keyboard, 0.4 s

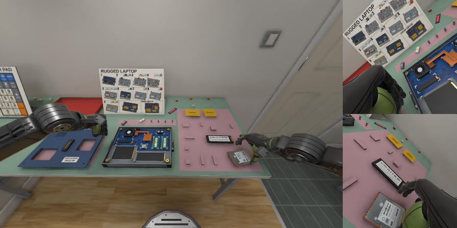R 339 480 273, 0 100 -1, -16 1 99, 81, tips 15 -1 125, 24 95 126, 6 95 125, -10 40 66, -22 39 59. L -299 411 323, -2 100 -2, 0 -1 -100, 0, tips 21 -44 80, 17 -47 124, 6 -43 74, -10 -40 66, -22 -39 59. Base. Head 0 42. Camera 1321, 0 67 74, 100 0 0

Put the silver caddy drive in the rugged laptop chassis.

R> a1 f4 L> f1
